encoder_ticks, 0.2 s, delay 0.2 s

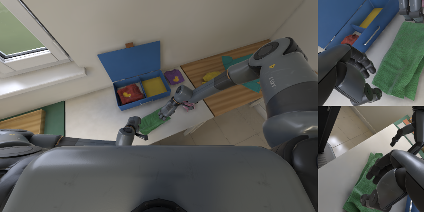R joints 81 40 -134 93 -8 25 46, 381 -57 93, 5 1 -100, -56 83 -2, 32, tips 17 22 123, 26 71 125, 6 71 124, -15 72 121. L joints 20 62 -95 125 -23 -70 108, 311 137 96, 0 1 -100, -100 -2 0, 32, tips 17 -22 124, 26 -71 125, 6 -71 125, -15 -71 121. Torso joints 821. Base. Head 0 63. Camera 113 0 775, 45 0 -89, 0 -100 0
2972,2503,520,3101,1953,2336,2566,32,17,22,123,26,71,125,6,71,124,-15,72,121,2280,2749,966,3475,1785,1246,3277,32,17,-22,124,26,-71,125,6,-71,125,-15,-71,121,821,0,0,2048,2047,2764

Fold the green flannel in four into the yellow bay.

2972,2519,527,3135,1944,2305,2563,33,17,22,124,26,71,125,6,72,124,-15,72,121,2331,2832,954,3482,1788,1405,3206,33,17,-22,124,26,-71,124,6,-72,125,-15,-71,121,820,0,0,2048,2047,2764
